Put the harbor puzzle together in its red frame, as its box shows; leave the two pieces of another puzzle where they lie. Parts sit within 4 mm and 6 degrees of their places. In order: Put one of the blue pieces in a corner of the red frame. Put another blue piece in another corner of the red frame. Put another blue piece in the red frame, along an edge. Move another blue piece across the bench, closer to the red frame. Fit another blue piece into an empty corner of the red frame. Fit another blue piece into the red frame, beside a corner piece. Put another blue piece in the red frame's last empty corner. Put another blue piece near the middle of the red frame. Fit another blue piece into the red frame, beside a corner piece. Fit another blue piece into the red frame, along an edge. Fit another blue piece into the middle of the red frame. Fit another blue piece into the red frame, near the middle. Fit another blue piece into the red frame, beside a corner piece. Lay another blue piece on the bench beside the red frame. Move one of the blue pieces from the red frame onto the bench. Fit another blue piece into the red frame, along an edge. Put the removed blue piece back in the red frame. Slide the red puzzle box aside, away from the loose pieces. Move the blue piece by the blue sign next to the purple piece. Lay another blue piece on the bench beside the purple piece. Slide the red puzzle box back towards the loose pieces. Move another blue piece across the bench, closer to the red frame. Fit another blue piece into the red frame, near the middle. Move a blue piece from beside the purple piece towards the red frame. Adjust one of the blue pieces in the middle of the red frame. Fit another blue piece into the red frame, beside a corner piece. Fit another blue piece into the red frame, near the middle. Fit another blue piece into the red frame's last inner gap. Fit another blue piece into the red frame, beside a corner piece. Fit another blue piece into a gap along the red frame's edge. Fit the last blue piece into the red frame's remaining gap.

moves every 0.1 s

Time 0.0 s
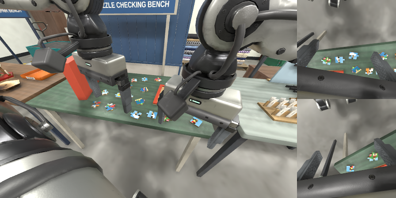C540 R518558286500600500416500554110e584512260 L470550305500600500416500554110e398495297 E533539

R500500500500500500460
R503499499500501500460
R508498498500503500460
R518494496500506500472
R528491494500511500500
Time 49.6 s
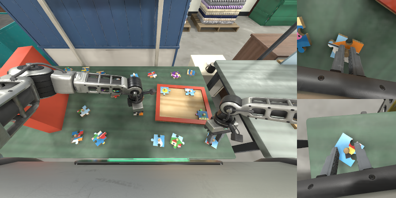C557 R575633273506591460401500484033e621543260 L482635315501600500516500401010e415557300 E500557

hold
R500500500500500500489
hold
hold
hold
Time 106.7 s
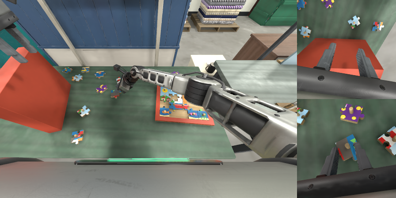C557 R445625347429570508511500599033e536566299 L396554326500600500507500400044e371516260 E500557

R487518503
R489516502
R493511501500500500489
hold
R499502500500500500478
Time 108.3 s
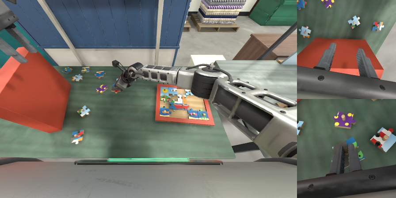C557 R447619350433571521529499596010e544560303 L396554326501600500507500400044e371516260 E500557

R539495504499522501500e543504500
R543499505499527501500e540513493
R548500506499532500500
R552499507500536500500e531519486
R555499506501540500500e524519484
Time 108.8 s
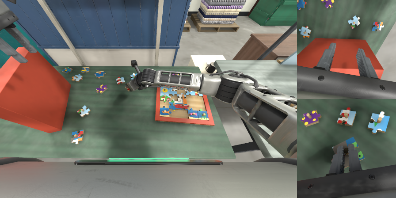C557 R471617352451571551572500569010e564566299 L396554326501600500507500400044e371516260 E500557

R556499504501543501500e517514487
R554500500500542501500e509494501
R550501497500539500500e503480511
R550500496500540499500e497483511
R553501491499544499500e492485510
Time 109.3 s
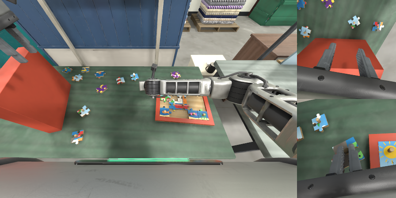C557 R499617352498570571600501502010e570564299 L396554326501600500507500400044e371516260 E500557

R557501486499548500500e489479513
R559500482499550499500e488473514
R560500479499551499500e490472513
R560500476499552499500e497475509
R561500473499551499500e508489502
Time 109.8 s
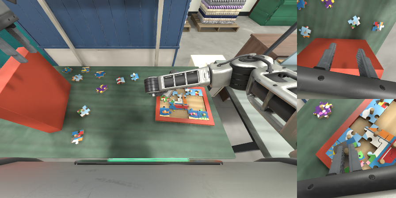C557 R530617342553571546564501423010e567552305 L396554326501600500507500400044e371516260 E500557

R562499472499550499500e521502494
R562500470499547500500e529503491
R561500470500543500500e534493490
R557501472500538500500e534487490
R550503476499530500500e533490487
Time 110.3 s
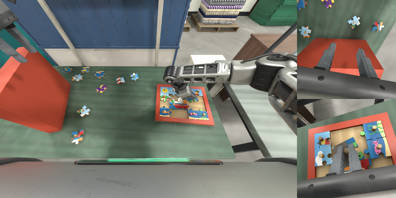C557 R562617327570571492488501401010e582549300 L396554326501600500507500400044e371516260 E500557

R540508481499522500500
R527515487500515500500
R516520492500509500500
R507519497
R502514499
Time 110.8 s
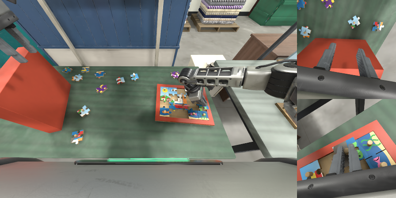C557 R575624320565571474463500407010e590552295 L396554326501600500507500400044e371516260 E500557

R499508500
hold
hold
R500501500
R500502499500499500500
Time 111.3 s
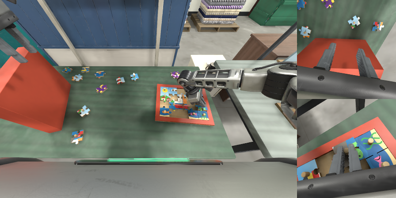C557 R575627320565571474464500407010e589553296 L396554326501600500507500400044e371516260 E500557

R500503499
R500504500
R500505500
R500506500
R500506500
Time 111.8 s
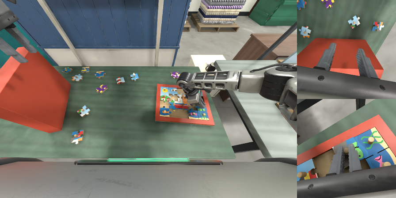C557 R576630320566571475464500407010e588554295 L396554326501600500507500400044e371516260 E500557

R500505500
hold
hold
R500502500500500500517
hold
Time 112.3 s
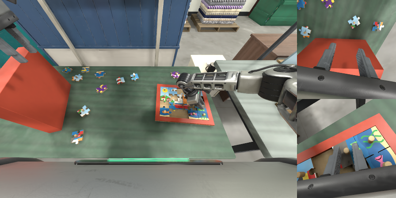C557 R575631320566571475464500407024e588555296 L396554326501600500507500400044e371516260 E500557

R500501500
hold
R500497500 L500502503500499500500
R500491500 L501506507500498499500
R501479501501500501517 L502514515500494498500
R502466501502500504500 L503523525501488496500
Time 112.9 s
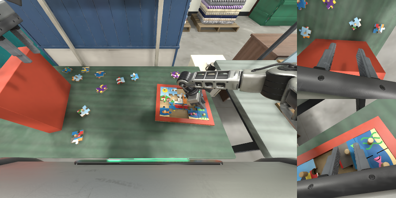C557 R576627320566571475464500407043e590553295 L397557329502600500511500401044e372516262 E500557

R507454502503500508500 L505532535502480493500
R512445503504500513500 L507539543503473490500
R516440503506500517500 L507543548505467489500
R519439504507500520500 L507544549507463489500e510510520
R520439504508500522500 L507545549510461489500
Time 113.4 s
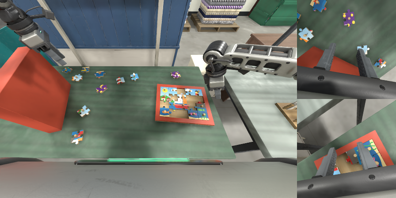C557 R581601321549586482465501406044e609536282 L400575349515598509552500415044e377520274 E500557

R519439505508500523500 L506546548512459490500
R519439505508500522500 L505549546514458491500
R519439505507500520500 L505549545515459493500
R518443504506500517500 L505549544514462495500
R516451504505500513500 L505549544514465497500
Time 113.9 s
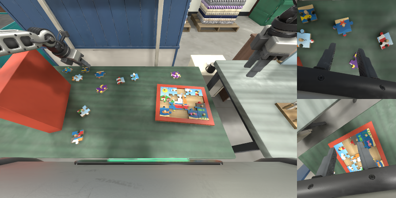C557 R592565324509600497465500406044e620527264 L403603376509589544598501478044e384530285 E500557

R512463504503501509500e502490493 L504548540512470499500e535520533
R508476502 L504543533509477500500e538522531
R504487501500500501500 L503533523507485500500
L502523512504492500500
R500499500 L500513505
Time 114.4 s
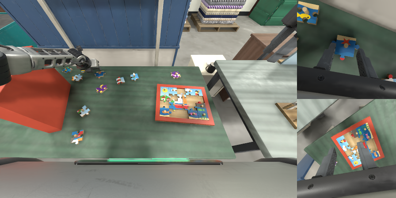C557 R596553325500600500465500406044e621524262 L404623390492582556599500514044e400541297 E500557

hold
hold
hold
hold
L499504502500500500489
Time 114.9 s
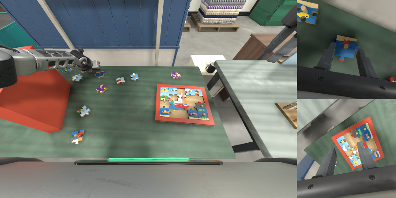C557 R596553325500600500465500406044e621524262 L404624390492582557599500515042e401542298 E500557

L499509504
L500516508500500501500
L499519510
L499517508
L499511505501500500489
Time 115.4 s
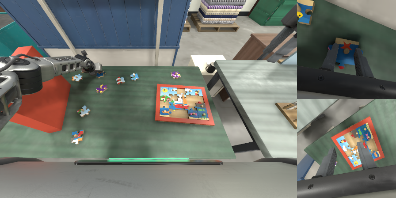C557 R596554325500600500465500406044e621524262 L404632394491582557599500515022e409551300 E500557

L499506503
L499502501500500500478
hold
hold
hold
L500499500
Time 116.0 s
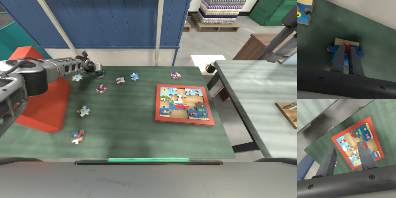C557 R596553325500600500465500406044e621524262 L404633395491582557599500515010e411553300 E500557

L500494500
L500487500
L502477499500499500500
L505469496500498500500
L512469491500497500500
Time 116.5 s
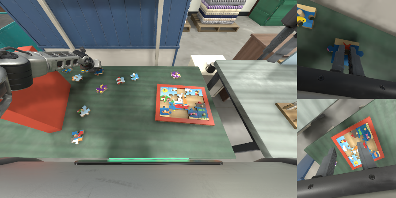C557 R596554325500600500465500406044e621524262 L405624394490582557599501516010e405544300 E500557

L520475484500497500500
L529483478500496500500e486478494
L536489474500494499500e490487495
L543492469500493499500
L548493465500492500500
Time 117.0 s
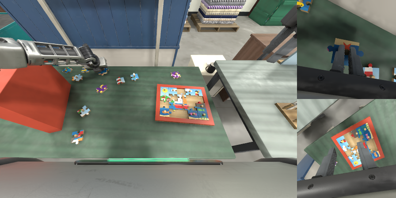C557 R596554325500600500465500406044e621524262 L418615384486581556597500524010e398533297 E500557

L552495463500491500500
L553497463499490500500e517497511
L552499462499490500500e523499514
L551500462500490500500e526503514
L551501462500490499500e531505515
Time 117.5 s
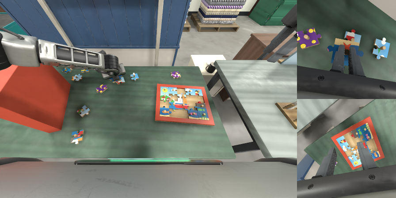C557 R596554325500600500465500406044e621524262 L448613362476581553591501541010e407532302 E500557

L551503463500490499500
L551506463500490500500
L551507463499491500500
L548508464499492500500
L544508467500493500500
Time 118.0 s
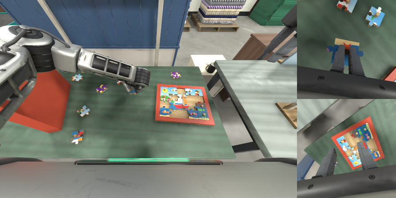C557 R596553325500600500465500406044e621524262 L475616342467582548583500556010e428539309 E500557

L538511472500495500500e539514502
L531515478500496500500
L520522485
L511526491500499500500
L504523497500499499500
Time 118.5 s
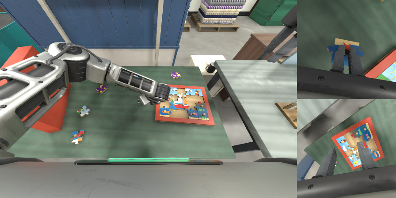C557 R596553325500600500465500406044e621524262 L489625332464581546579501561010e444548308 E500557

L502516499
L500508500
L500503500
hold
hold
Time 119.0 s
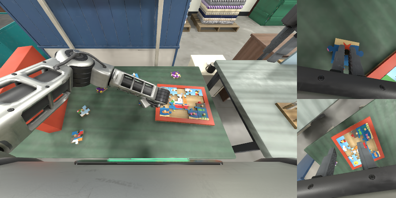C557 R596553325500600500465500406044e621524262 L489629332464582545579500562010e445551307 E500557

L500503500
L500506500
L500507500
L500505500
L500504500
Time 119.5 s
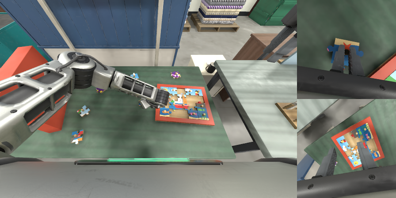C557 R596553325500600500465500406044e621524262 L489632332464582545579500562010e445552307 E500557

L500503500
L500502500
hold
hold
L500500500500500500517
hold
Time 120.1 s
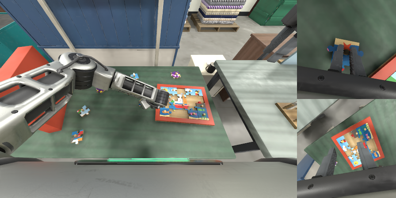C557 R596553325500600500465500406044e621524262 L489633332464582545579500562027e446553307 E500557

hold
hold
L500497500
L500491500
L500486500499492499517
L500484499497478498500
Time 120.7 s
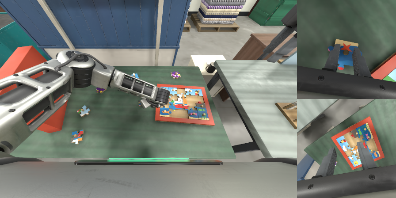C557 R596553325500600500465500406044e621524262 L489630332463582544576500565031e445552307 E500557

L500485499496465495500
L501488499496457493500
L501490499496453492500
L503491498498452492500
L505495498499460493500
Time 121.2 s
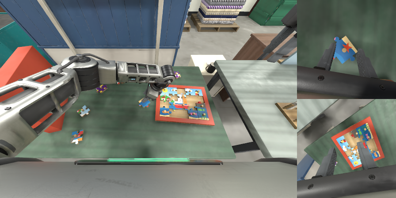C557 R596553325500600500465500406044e621524262 L490623331455589504509500600044e449554306 E500557

L507501499500475495500
L506503500500488498500
hold
hold
hold
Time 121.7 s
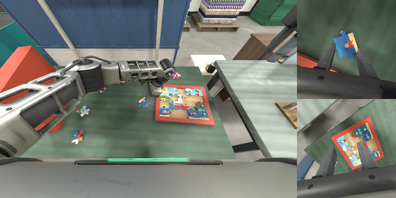C557 R596553325500600500465500406044e621524262 L492623330459591493485500599044e451556305 E500557

L498505501501500500489
L497510501
L495517500
L494520500500500499500
L494519500
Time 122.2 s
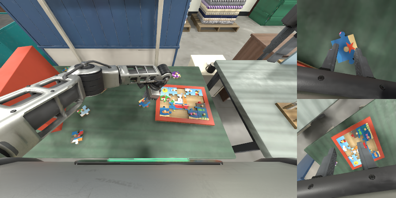C557 R596553325500600500465500406044e621524262 L490631331460591494484500599033e450559304 E500557

L496513500501500500489
L499506499
L500502499500500500478
L501500500
hold
L500500500
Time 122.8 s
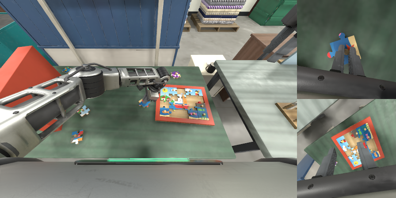C557 R596553325500600500465500406044e621524262 L489633331460591494484499599010e450560303 E500557

L500499500
L500494500
L500487500500502500500
L502477499500512500500
L505469499500523500500
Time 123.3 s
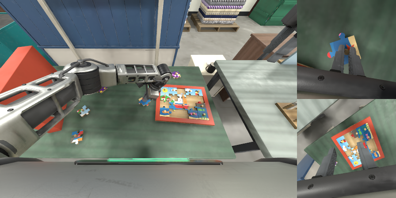C557 R596553325500600500465500406044e621524262 L490628330459591497491499600010e448558305 E500557

L512469497500535500500e495476509
L519475494500543501500
L523484492500547501500
L526490491500548500500
L526494491499548500500
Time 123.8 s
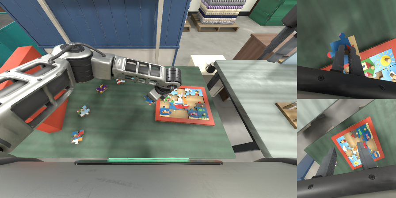C557 R596553325500600500465500406044e621524262 L501616327471591529570499572010e447547308 E500557

L525496492499548500500
L524498492500548500500
L524498492500548500500
L524498492500548500500
L523499492500548500500e493487502
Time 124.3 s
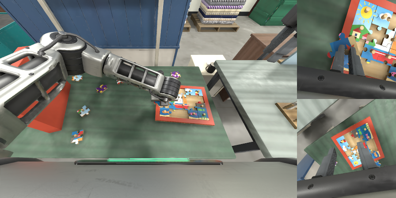C557 R596553325500600500465500406044e621524262 L513615323500591541600500500010e445541309 E500557

L523499491500549500500e492486502
L523500491500549500500e492486502
L523501491500548500500
L523500491500548500500
L523501491500546500500
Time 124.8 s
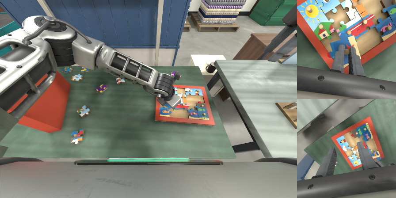C557 R596553325500600500465500406044e621524262 L525614318532591526563500422010e442535310 E500557

L522502491500544500500e511489500
L522503491500542500500e515494499
Re500500499 L522502492501540500500e515505498
L522504490500540500500
L524507489500541500500
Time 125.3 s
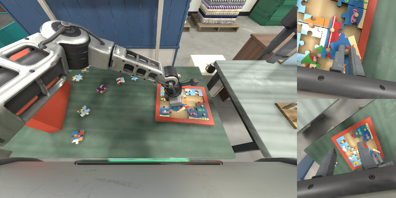C557 R596554325500600500465500406044e621524262 L538617313540591494485500401010e449537309 E500557

R500498501 L526508489500541500500
L522516489501534500500
L517522492501526500500
L509521496501514500500
L503516499500505500500
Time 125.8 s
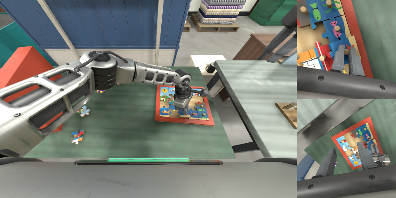C557 R596554325500600500465500406044e621524262 L547626309533592477442500418010e463550304 E500557

L500509501
L500504501
hold
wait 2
L500501500
L500503500
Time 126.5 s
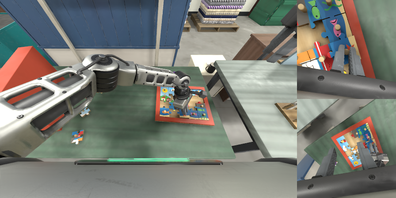C557 R596554325500600500465500406044e621524262 L547628309533592477442500419010e464552303 E500557

L500504500
L500504500
L500504500
L500505500
L500507500500501500500
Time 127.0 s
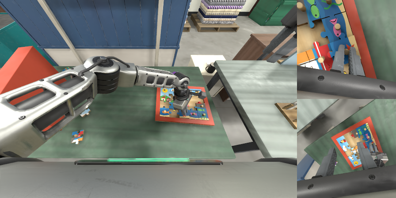C557 R596554325500600500465500406044e621524262 L547630309533591477442500418010e464553303 E500557

L500508500
hold
hold
L499501500
L499496500
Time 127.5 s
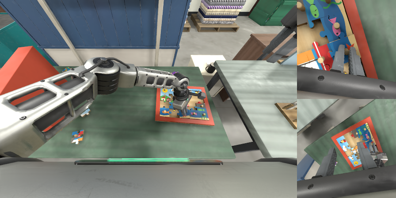C557 R596554325500600500465500406044e621524262 L547630309534591477441501419010e464554302 E500557

L499492499
L500490499
L500493500
hold
L500499500
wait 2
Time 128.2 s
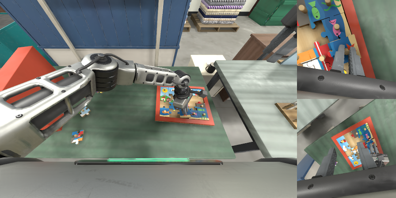C557 R596554325500600500465500406044e621524262 L547627309533591476441500419010e463551303 E500557

hold
L500502500505500507500
L500504501508500512500
L501503500507500510500
L500501501
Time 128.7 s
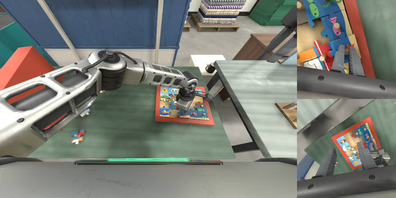C557 R596554325500600500465500406044e621524262 L547628309521596484441500419010e469548302 E500557

hold
hold
L500502499
L499504499
L499505500
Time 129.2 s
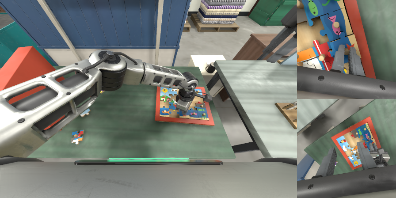C557 R596554325500600500465500406044e621524262 L546629309522596484441500419010e470548302 E500557

L500504500
L500504499
L500505500
L500507500
L499508501
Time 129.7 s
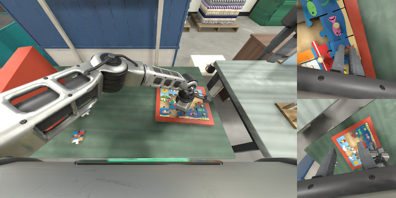C557 R596554325500600500465500406044e621524263 L547631309522596485441501419010e470550302 E500557

L499507501
hold
hold
L499502501
L499497501
L499493501
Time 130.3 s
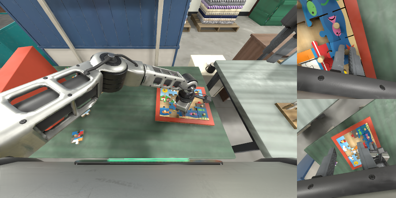C557 R596554325500600500465500406044e621524262 L546630309522596485441500419010e470549301 E500557

L499490500
L499493500
L500497500
hold
hold
